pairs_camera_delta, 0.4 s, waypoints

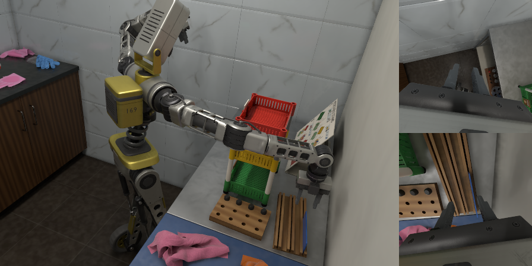R 389 254 1172, -9 85 52, 96 21 -18, 52. L -86 -508 1760, 23 64 73, 67 44 -60, 30. Base. Camera 936, 9 -85 -52

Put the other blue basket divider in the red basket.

R: position x=-1 y=+25 z=+13 rotation rx=+0.1 ry=+0.1 rz=-0.2 | L: position x=+0 y=+0 z=+0 | base forward=+0 left=+0 turn_left=+0.0
